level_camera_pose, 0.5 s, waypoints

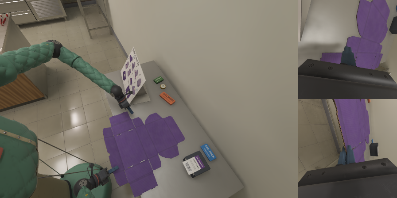R -184 989 173, 69 49 54, 45 -87 20, 3. L -112 959 565, 50 80 -34, 34 -54 -77, 0. Base. Camera 1814, 2 81 59, 100 -2 0
R454747293569549554545413520003 L472740391550580466534446423000 B500500500

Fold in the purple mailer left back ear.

R457747294548575545570436532000
